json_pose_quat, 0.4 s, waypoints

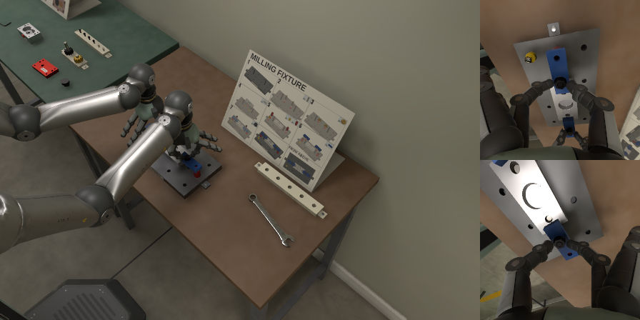R 632 -95 95, -1 0 -100, 90 -43 -1, 20, tips 0 -20 145, 23 103 129, 0 18 146, -23 102 129. L 630 66 94, -1 -1 -100, 97 -23 0, 19, tips 0 20 145, 23 -103 129, 0 -18 147, -23 -100 132. Base. Camera 182 -778 1158, 42 42 -81, 70 -71 0
{"right": {"position": [0.632, -0.095, 0.095], "rotation": [0.002, -0.845, -0.534, 0.002], "gripper": 0.020, "thumb": [0.000, -0.020, 0.145], "index": [0.023, 0.103, 0.129], "middle": [0.000, 0.018, 0.146], "ring": [-0.023, 0.102, 0.129]}, "left": {"position": [0.630, 0.066, 0.094], "rotation": [0.002, 0.784, 0.621, -0.005], "gripper": 0.019, "thumb": [0.000, 0.020, 0.145], "index": [0.023, -0.103, 0.129], "middle": [0.000, -0.018, 0.147], "ring": [-0.023, -0.100, 0.132]}, "base": [0.000, 0.000, 0.000]}

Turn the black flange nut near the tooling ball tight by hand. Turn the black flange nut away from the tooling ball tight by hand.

{"right": {"position": [0.633, -0.095, 0.092], "rotation": [0.002, -0.795, -0.607, 0.000], "gripper": 0.001, "thumb": [0.000, -0.014, 0.143], "index": [0.023, 0.098, 0.133], "middle": [0.000, 0.010, 0.144], "ring": [-0.023, 0.097, 0.133]}, "left": {"position": [0.630, 0.065, 0.092], "rotation": [0.002, 0.726, 0.688, -0.005], "gripper": 0.000, "thumb": [0.000, 0.012, 0.143], "index": [0.023, -0.097, 0.134], "middle": [0.000, -0.008, 0.144], "ring": [-0.023, -0.096, 0.135]}}
